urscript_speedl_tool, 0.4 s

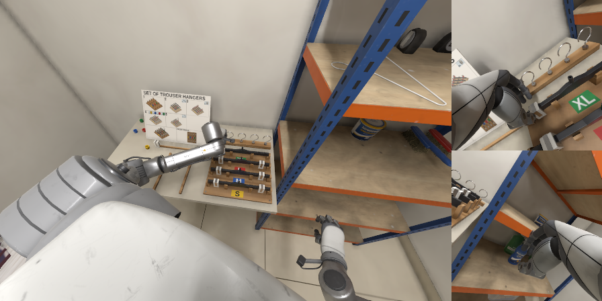R 371 672 151, 23 87 44, 41 -49 77, 26, tips 15 30 134, 25 71 135, 6 72 136, -11 72 131. L -21 649 564, 1 100 1, -17 1 -99, 31, tips 15 -27 135, 26 -74 135, 7 -74 135, -11 -43 68. Base. Head 33 51. Camera 1594, 0 78 63, 100 0 0

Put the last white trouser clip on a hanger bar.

speedl(in_tool([0.000, 0.000, 0.000, 0.00, 0.00, 0.00]), a=5) # right
rq_move(192) # right
set_thumb([0.000, 0.000, 0.000]) # right
set_index([0.000, 0.000, 0.000]) # right
set_middle([0.000, 0.000, 0.000]) # right
set_ring([0.000, 0.000, 0.000]) # right
speedl(in_tool([-0.156, 0.000, -0.025, 0.00, 0.00, 0.00]), a=5) # left
rq_move(177) # left
set_thumb([0.000, 0.000, 0.000]) # left
set_index([-0.002, 0.001, 0.000]) # left
set_middle([0.000, 0.000, 0.000]) # left
set_ring([0.000, 0.000, 0.004]) # left
set_base([0.000, 0.000, 0.000])
set_head([0.00, 0.00])
